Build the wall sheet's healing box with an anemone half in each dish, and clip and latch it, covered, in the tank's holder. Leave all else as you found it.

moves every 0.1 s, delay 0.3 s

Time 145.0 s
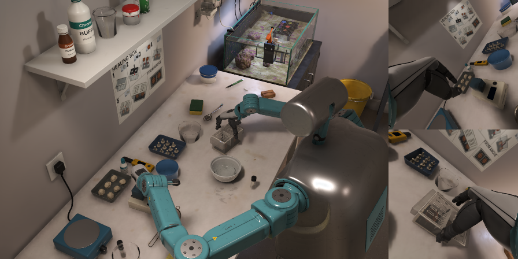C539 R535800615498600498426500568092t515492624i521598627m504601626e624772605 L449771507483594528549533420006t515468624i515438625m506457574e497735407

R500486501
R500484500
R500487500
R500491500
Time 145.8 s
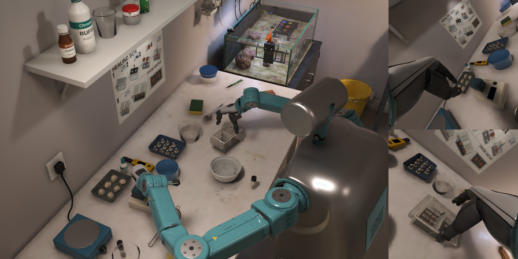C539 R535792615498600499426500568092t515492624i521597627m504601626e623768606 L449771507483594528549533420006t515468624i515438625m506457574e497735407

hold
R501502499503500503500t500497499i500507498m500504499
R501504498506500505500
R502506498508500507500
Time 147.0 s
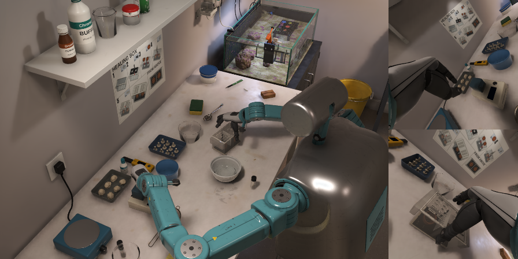C539 R535801614487598512428483567096t515489623i521603625m504605625e630774604 L449771507483594528549533420006t515468624i515438625m506457574e497735407

hold
hold
hold
hold
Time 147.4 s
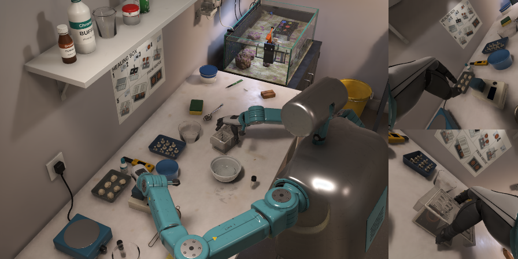C539 R535805614487598512427483567096t515489623i521603625m504605625e631776603 L449771507483594528549533420006t515468624i515438625m506457574e497735407

Rt500508501i500496500m500493500
Rt500514501i500490500m500488500
Rt500513501i500491500m500487501
Rt500510499i500506498m500487500
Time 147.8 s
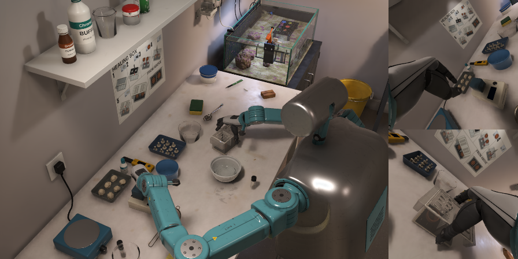C539 R535805614487598512427483567096t515491624i521602626m504603625e631776603 L449771507483594528549533420006t515468624i515438625m506457574e497735407

Rt500501500i500504500m501500500
Rt500513501i500494502m500498500
Rt501527500i500480503m500493500
Rt501533498i499478502m500489499
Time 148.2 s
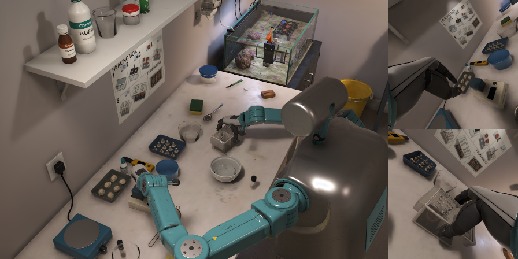C539 R535805614487598512427483567079t515502624i521599625m504592625e631776603 L449771507483594528549533420006t515468624i515438625m506457574e497735407

R499497500i499481501m500489499 L503498506501501499500t501506500i500494500
R500493500t502534496i499480500m500487499 L509494516502503497500t501508500i500493500
R500484501i500481500 L515489526503504495500t500507500
R500474501i500483500 L519486534504505493500
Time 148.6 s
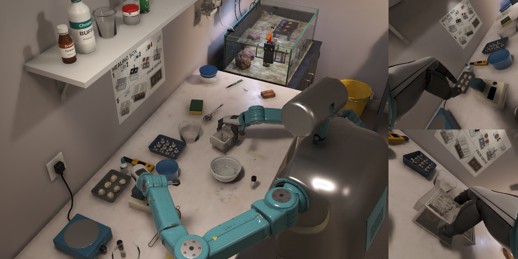C539 R535804614487599511427483567074t515504625i521593627m504592625e631776603 L450771508483594529549533419007t515469624i515437625m506457574e496735407

R500465500e492485508 L521484538505506493500
R500459500e490482509 L522484539504506492500
R500456500e488482508 L522484539504506492500
R500456499e487482507 L522484539504506492500
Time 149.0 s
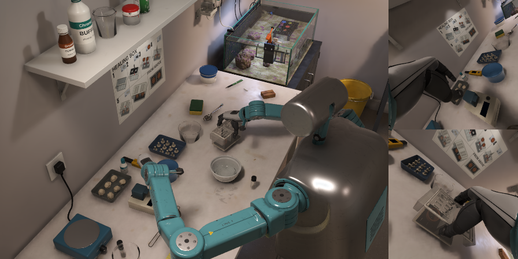C539 R535794614487598512427483567073t515504625i521591626m504592625e629772605 L458766522494594535546533418017t515476624i515431625m506456574e492735416

R501456498 L522484539504506492500
R503456497 L522484539504506492500
R505458495500499500500 L522485539504506491500e493496535
R508459493500498500500 L522485539503506491500e495495535
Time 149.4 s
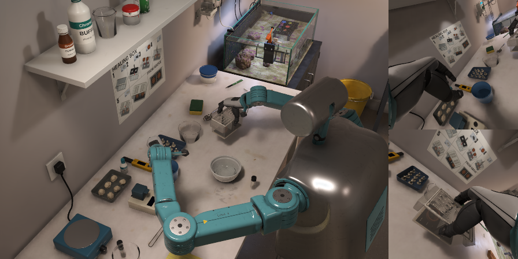C539 R535778614487598512428483567073t515504625i521592626m504592625e625766608 L467759537507592539543532416017t515476624i515431625m506456574e488734425

R511460491500498500500 L519486534502505493500e497496532
R513460488500497500500e497474507 L513490525502504495500
R515461485500497500500e504465510 L507494514501502497500
R517462484500497500500e508458510 L503498505
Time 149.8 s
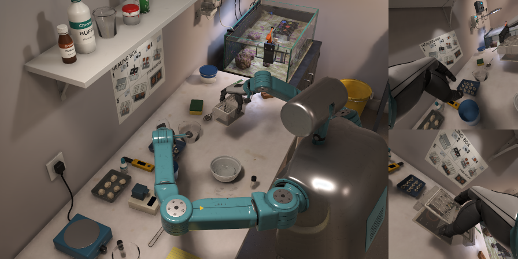C539 R538760611487598511426482565073t515504625i521592626m504592625e620758610 L478753554523588541539530413017t515476624i515431625m506456574e486733440

R515467486500497499500e510462508
R511476490e509470505
R506486495499499500500e507482503
R502495498
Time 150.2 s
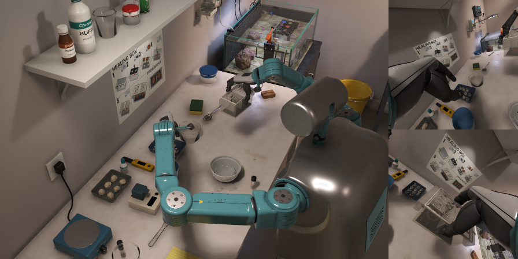C539 R545743605486598511423482562073t515504625i521592626m504592625e621744614 L481750559527587541538530412017t515476624i515431625m506456574e486732447

R500499500
hold
hold
hold
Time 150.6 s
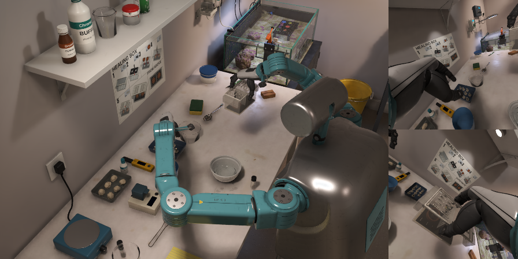C539 R547739603486599510423483561073t515504625i521592626m504592625e624736615 L481751559527587541538530413017t515476624i515431625m506456574e485732447

hold
B500499500
B500496501
B499492502
